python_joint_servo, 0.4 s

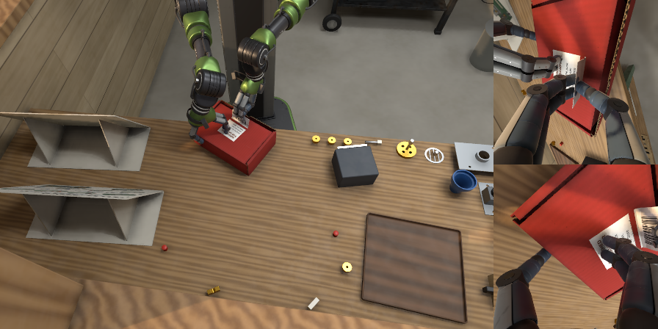R joints -4 4 89 -29 -86 -99, 496 -221 83, -3 19 -98, -24 95 19, 75, tips 0 -46 145, 12 47 146, -12 46 146. L joints -41 6 88 -1 -98 -8, 451 -113 109, 39 -45 -80, -53 60 -60, 0, tips 0 8 145, 12 -4 146, -12 -4 146. Torso joints 828. Base. Camera 1211 -173 1057, -51 4 -86, 16 99 -4
right.servo_j([-0.063, 0.068, 1.546, -0.500, -1.507, -1.736])
right.gripper.move(0.075)
right.move_thumb(0.000, -0.046, 0.145)
right.move_index(0.012, 0.047, 0.146)
right.move_middle(-0.012, 0.046, 0.146)
left.servo_j([-0.711, 0.112, 1.535, -0.009, -1.707, -0.139])
left.gripper.move(0.000)
left.move_thumb(0.000, 0.008, 0.145)
left.move_index(0.012, -0.004, 0.146)
left.move_middle(-0.012, -0.004, 0.146)
torso.move(0.828)
base.move(0.000, 0.000, 0.000)

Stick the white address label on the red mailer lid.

right.servo_j([-0.096, 0.072, 1.483, -0.569, -1.487, -1.672])
right.gripper.move(0.060)
right.move_thumb(0.000, -0.047, 0.146)
right.move_index(0.012, 0.029, 0.146)
right.move_middle(-0.012, 0.036, 0.149)
left.servo_j([-0.685, -0.044, 1.634, 0.040, -1.364, -0.167])
left.move_thumb(0.000, -0.013, 0.132)
left.move_index(0.012, 0.011, 0.137)
left.move_middle(-0.012, 0.013, 0.136)
torso.move(0.827)
